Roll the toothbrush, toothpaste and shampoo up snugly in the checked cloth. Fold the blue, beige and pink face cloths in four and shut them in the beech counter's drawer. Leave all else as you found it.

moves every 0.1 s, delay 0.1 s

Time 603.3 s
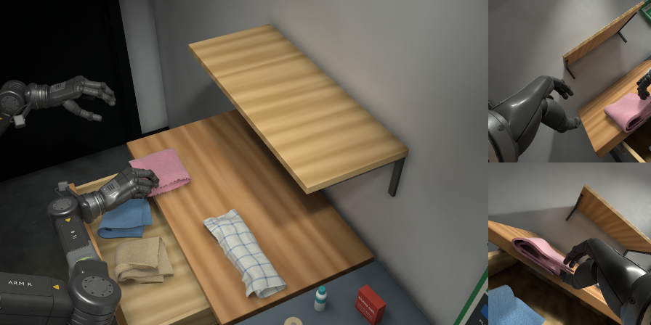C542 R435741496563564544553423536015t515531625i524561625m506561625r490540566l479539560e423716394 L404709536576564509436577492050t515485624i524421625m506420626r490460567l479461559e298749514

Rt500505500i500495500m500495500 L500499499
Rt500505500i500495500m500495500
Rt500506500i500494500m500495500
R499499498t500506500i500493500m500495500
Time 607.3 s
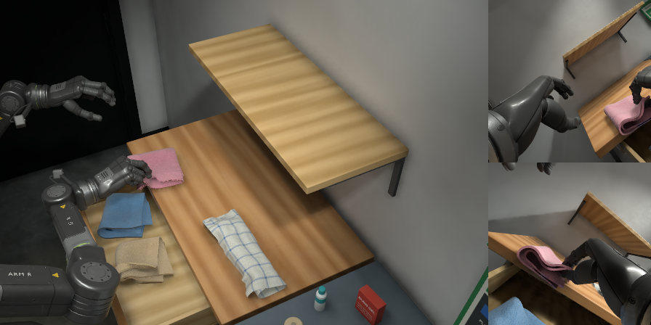C542 R431737502564564543553423536003t515535626i524552626m507554627r490542556l478542551e421715401 L404709536576564509436577492050t515485624i524421625m506420626r490460567l479461559e298749514

R501496500500499500500t500492499i500516501m500511500r500499505l501498507
R501496500500499500500t500491500i499510499m500509500l501498505
R500496500500499500500t500496500i499502499m500503500r500500502l501499504
Rr500499503
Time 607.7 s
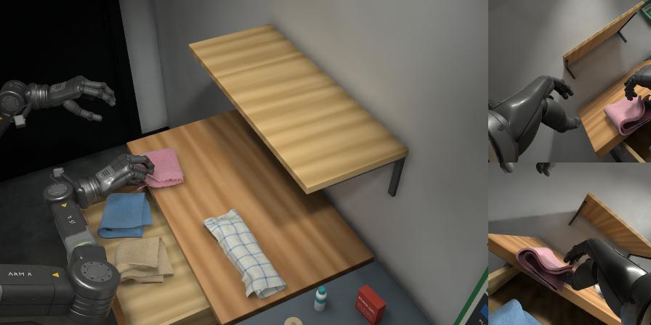C542 R431736503562565544553424537023t515529624i524567626m506566625r490541563l479539558e422714401 L404709536576564509436577492050t515485624i524421625m506420626r490460567l479461559e298749514

R499498498t500501500m500499500r500500502l500500501
R497498497r500500502
R494498495r500500501
R491498493
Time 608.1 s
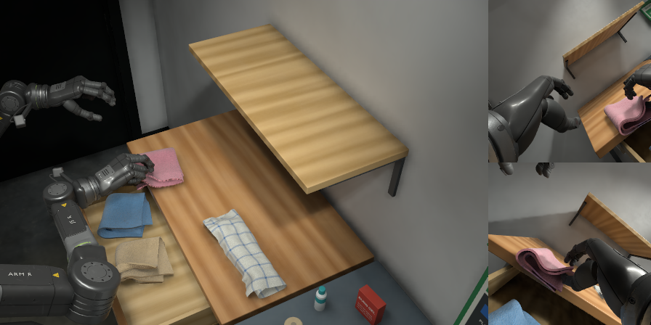C542 R431736503562565544553424538023t515528624i523566625m506566625r490540566l479539560e422714401 L404709536576564509436577492050t515485624i524421625m506420626r490460567l479461559e298749514

R489499492e500500498
R487499491e500500499
R487499490e500502498
R489500491
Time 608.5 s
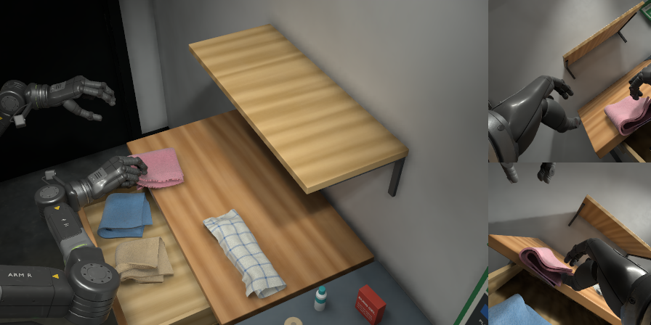C542 R426736500562565544553424537022t515528624i523566625m506566625r490540566l478539560e422714400 L404709536576564509436577492050t515485624i524421625m506420626r490460567l479461559e298749514

R492499494
R495498496
hold
hold
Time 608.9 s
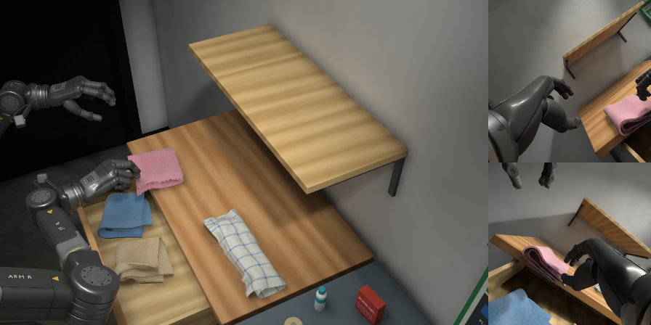C542 R423736497562565544553424537022t515528624i523566625m506566625r490540566l478539560e421716399 L404709536576564509436577492050t515485624i524421625m506420626r490460567l479461559e298749514

hold
hold
hold
hold
R500498495500499500500
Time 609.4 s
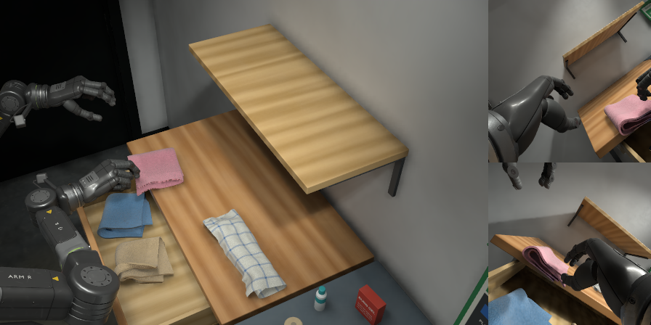C542 R423736497562565544553424538022t515528624i523566625m506566625r490540566l478539560e421716399 L404709536576564509436577492050t515485624i524421625m506420626r490460567l479461559e298749514

R501496490
R502492482500498501500
R504490476499497502500e511490475
R506488469499496502500e514485467
